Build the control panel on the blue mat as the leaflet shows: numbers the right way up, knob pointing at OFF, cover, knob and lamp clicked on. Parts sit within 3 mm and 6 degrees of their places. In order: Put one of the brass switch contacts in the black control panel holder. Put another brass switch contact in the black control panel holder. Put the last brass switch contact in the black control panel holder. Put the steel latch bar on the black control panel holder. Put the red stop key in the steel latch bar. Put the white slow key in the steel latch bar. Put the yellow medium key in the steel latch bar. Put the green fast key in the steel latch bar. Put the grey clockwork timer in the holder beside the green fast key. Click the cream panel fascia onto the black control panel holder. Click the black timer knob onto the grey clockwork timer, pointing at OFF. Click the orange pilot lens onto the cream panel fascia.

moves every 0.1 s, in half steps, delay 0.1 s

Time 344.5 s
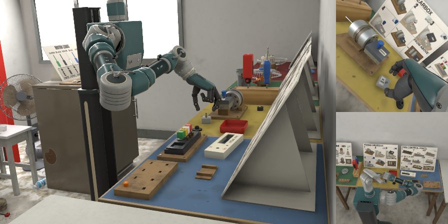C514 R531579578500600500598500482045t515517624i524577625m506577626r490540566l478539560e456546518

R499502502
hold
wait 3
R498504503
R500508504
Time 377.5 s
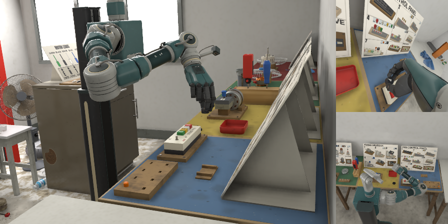C514 R523566526500600500526500403017t515531624i525561625m506563625r490543556l478542551e446536512

R431508409499558502500e440476487
R431510412501558503500e444468488
R438512421500552500500e451472492
R447514433500542500500e461480495
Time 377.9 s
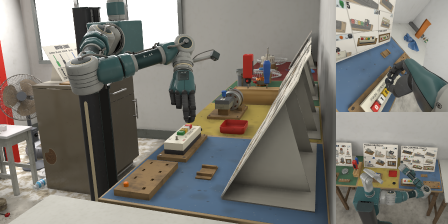C514 R509568508499600500486500401017t515531624i525561625m506563625r490543556l478542551e435530510

R462518454499526502500
R479518476499512502500
R491516492
R497510501
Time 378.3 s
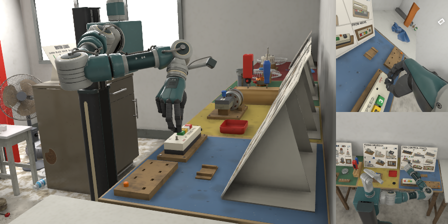C514 R501571497499600500465500406017t515531624i525561625m506563625r490543556l478542551e429528509

R499506502
hold
hold
hold
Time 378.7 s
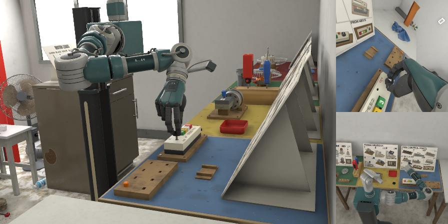C514 R500573497499600500465500406017t515531624i525561625m506563625r490543556l478542551e428528509

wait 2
R500498504500502500500
R499498506498508499500
R499500506497512501500
R498500508497512501500e508492498
R497502505499510502500e507486497
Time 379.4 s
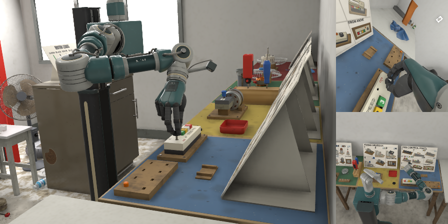C514 R500573497499600499461499408017t515531624i525561625m506563625r490543556l478542551e429529509

R498506503
R498512503500502500500i496483493
R499512502
R499510502
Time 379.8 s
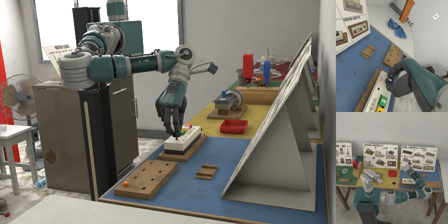C514 R500575498498600499457498410017t515531624i525561625m506563625r490543556l478542551e431528509

R499510502
R498508503
R498504503
hold
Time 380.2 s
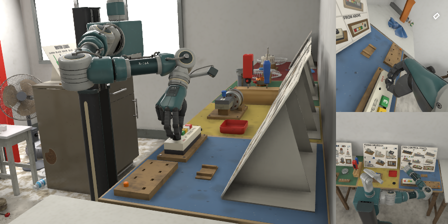C514 R500577497499600499457498410017t515531624i524561625m506563625r490543556l478542551e430528509

hold
R499504502
R498506503
R500510504
R500514504
R500516504
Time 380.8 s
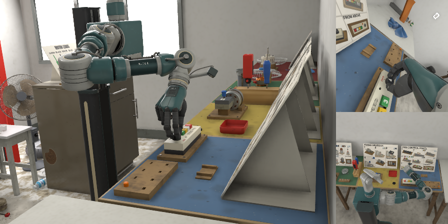C514 R500577497499600498457498410017t515531624i524561625m506563625r490543556l478542551e430528509

R498520503
R499522502
R498522503
R498524503t503529488i497486495
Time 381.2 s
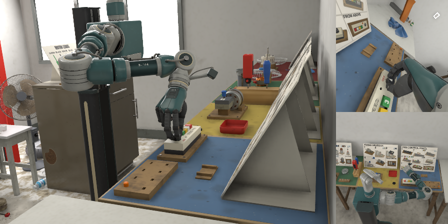C514 R500578497499600498457498410016t516531624i524560625m506562624r490543556l478542551e430529509

R498528503
R500500500500500500500
R499500502502500501500
R499502502
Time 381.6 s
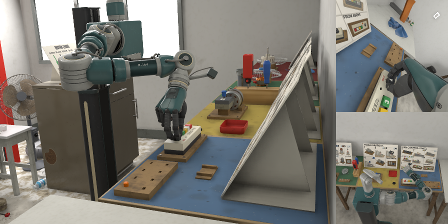C514 R500578497499600498457498410016t516531624i524560625m506562624r490543556l478542551e430529509

hold
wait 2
R497500505
R497496505
R497492505
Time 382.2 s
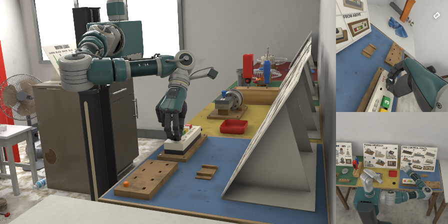C514 R500578497499600498457498410016t516531624i524560625m506562624r490543556l478542551e430529509

hold
R500494504
hold
hold
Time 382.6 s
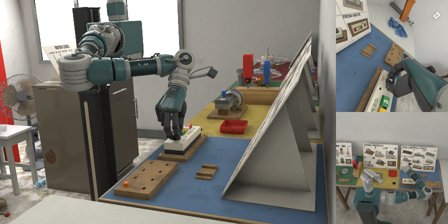C514 R500577497499600498457498410016t516531624i524561625m506563625r490543556l478542551e430528509

Rt501518494i499491497m500492496
Rt500503499i500498499m500498499
Rt500499500i500501500m500501500
Rt500499500i499502500m500501500
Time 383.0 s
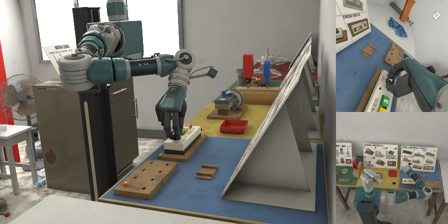C514 R500577497499600498457498410017t516530624i524561625m506563625r490543556l478542551e430528509

Rt500499500i499502500m500502500
Rt500498500i499502500m500502500
R499498502t500493500i500508500m500508500r500498502l500499502
Rt500491500i500511500m500509500r500499504l500499503
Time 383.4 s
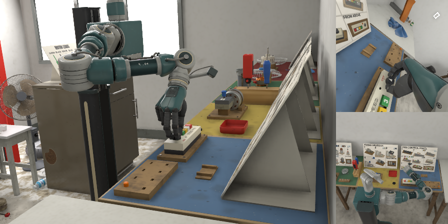C514 R500577498499600499457498410023t516528624i524564625m506566625r490543556l478542551e430528509

Rt499494500i500508500m500506500r500498507l501498506
Ri500503500l500499504
R499496502r500500504l500500503
R499490502r500500502l500500502
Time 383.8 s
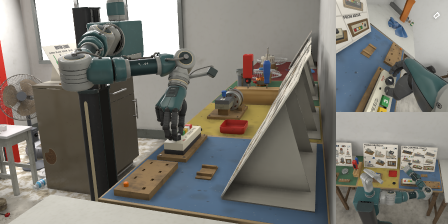C514 R500577497499600499457498410039t515520624i524574625m506574625r490541562l478540556e430528509

R498482503r500500502
R498478503
R498482503r500500502l501500501
R499490502r500499501
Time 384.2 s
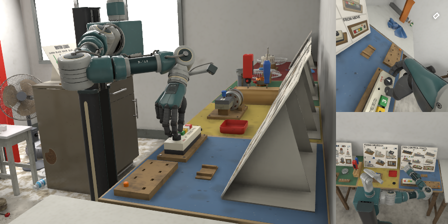C514 R500574498499600499457498410039t515520624i524573625m506574625r490541565l478540558e430528509

hold
R499498502499500502500l500499501
hold
hold
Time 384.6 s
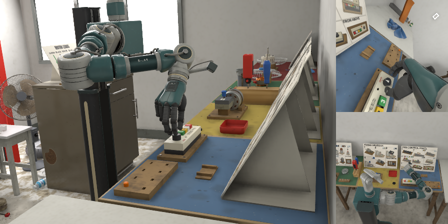C514 R500573497499600499457498410039t515520624i524573625m506574625r490540566l479540559e430527509

hold
Rt500498501i500503501m500497499
Rt500489502i498513502m499485490
Rt500478501i496523501m499475474
Rt500473498i495527498m500474459
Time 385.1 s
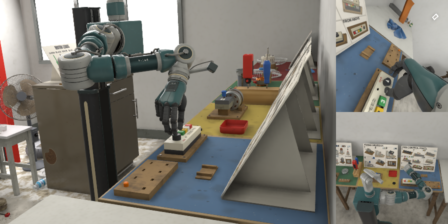C514 R500573497498600498457498410042t515517625i523578626m505569623r490540566l479539560e431528509

Rt500478497i494519496m500486462
Ri495510497m501495476
hold
Rm501500497
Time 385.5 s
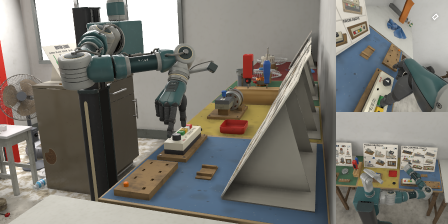C514 R500573497498600498457498410070t515489623i517603625m505544578r490540566l479539560e431528509

Rt500501501i499498501
R496490495500490500500t500507501i499492501
R490480485500478500500t500512501i499489501
R478474463501458498500t500514501i500487499
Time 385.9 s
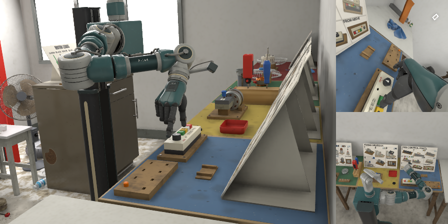C514 R500573497498600498459498409069t515489623i515602625m506544575r490540566l479539560e430527509

R466476444501442498500i500487492
R457482428501432498500i501487485
R456490422503428499500t500501497i501489484
R453496418503426499500t500505494i501490490
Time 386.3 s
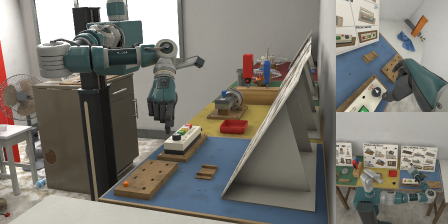C514 R494569487499600499493499400045t515504625i515583618m506544575r490540566l479539560e413517510

R452500417501426498500t501511486i501490496
R451502415499428497500t501511484i501490500
R452506417499432497500t501510487i501495500e452466525
R456510422501436498500t501509494i501495500
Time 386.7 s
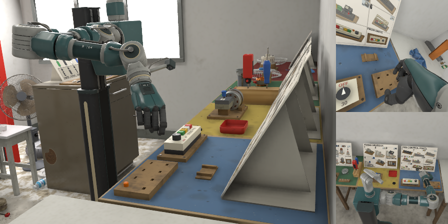C514 R484569468499600500548501412026t516515610i517569608m506544575r490540566l479539560e394503517

R461512430499444497500t501510498
R465514435499448497500t500505500i500499500
R467518438498450499500t500505498i501493497m500500498r500501499l500500499
R469524439498450499500t500499500i500499500m500500499r500500501l501500500
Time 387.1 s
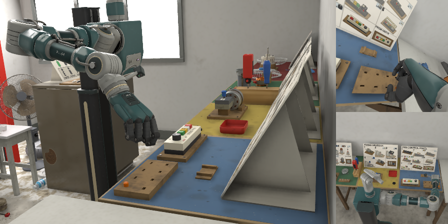C514 R476571455499600501575501434016t517525607i518566608m506544575r490540566l479539560e393503517

R468530444500450500500t501503500r500500501
R473538451498456499500t501502500i500500501
R480544463498466499500t501510497i501491496m500500498r500500498l500501498
R488542481498480499500t500502500i499501500m500500501r500500499l499500500
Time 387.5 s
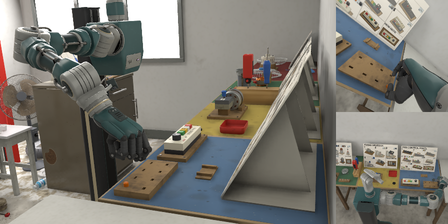C514 R470577443499600501592501461012t517527606i518564607m506544573r490540566l479539560e400509514

R494532494i499504501r499500500
R496518502r500500501l500500501
R498508503
R501502503
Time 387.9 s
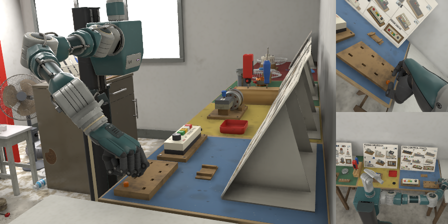C514 R468584440500600500595500470010t517530606i518565607m507544574r490540566l478539559e405513512

R501502503
hold
hold
hold
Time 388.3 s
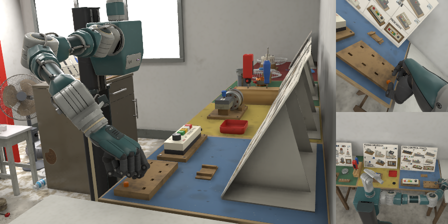C514 R469585440500600500595500470011t517529606i517565608m507544574r490540566l479539559e405513512

hold
hold
R500496504
hold
hold
R498496503
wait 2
R498500503
R498504503
R496508502
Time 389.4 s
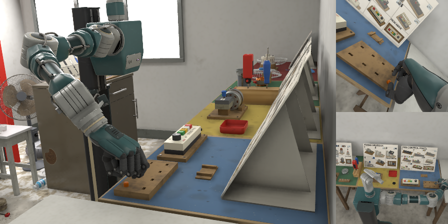C514 R468585440500600500595500470011t517529606i517565608m507544574r490540566l479539559e404513512

R496508502500502500500
R498508503
R500508504
R500508504
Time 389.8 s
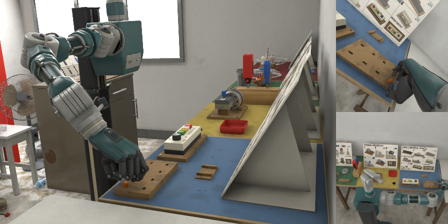C514 R468587440500600500595500469011t517529606i517565608m507544574r490540566l479539559e405513512

R499506502
R499504502
hold
hold
